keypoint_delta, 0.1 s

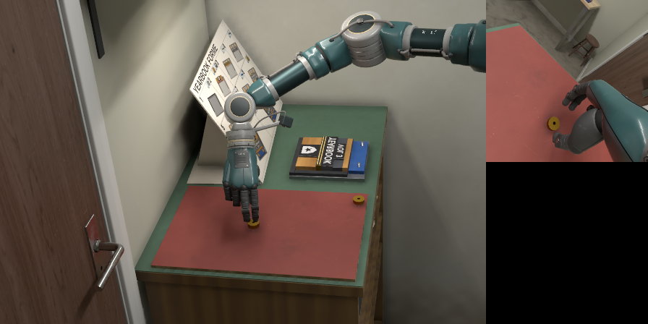R -73 1035 1478, 0 100 1, -4 1 -100, 49, tips 15 15 124, 23 79 125, 6 78 125, -10 40 66, -21 39 60. Base. Camera 1096, -5 52 85, 100 9 0

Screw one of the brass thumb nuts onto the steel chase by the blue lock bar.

R501505500500500496500499505t500504500i500497500m500497500r500500500l500500500 B500500500
